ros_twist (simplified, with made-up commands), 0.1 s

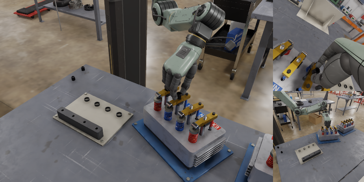R 714 -247 198, 0 -3 -100, 16 -99 3, 9, tips 20 36 149, 21 75 150, 9 54 84, -13 51 74. Base. Camera 1205 -687 703, -69 39 -61, 50 87 -1

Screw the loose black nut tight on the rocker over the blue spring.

twist: {linear: {x: 0.000, y: 0.000, z: 0.000}, angular: {x: 0.00, y: 0.00, z: 0.00}}
gripper: {position: 0.003}
thumb: {thumb_x: -0.045, thumb_y: 0.042, thumb_z: -0.005}
index: {index_x: 0.045, index_y: -0.034, index_z: -0.002}
middle: {middle_x: 0.000, middle_y: 0.000, middle_z: 0.000}
ring: {ring_x: 0.000, ring_y: 0.000, ring_z: 0.000}
cmd_vel: {linear: {x: 0.000, y: 0.000}, angular: {z: 0.00}}
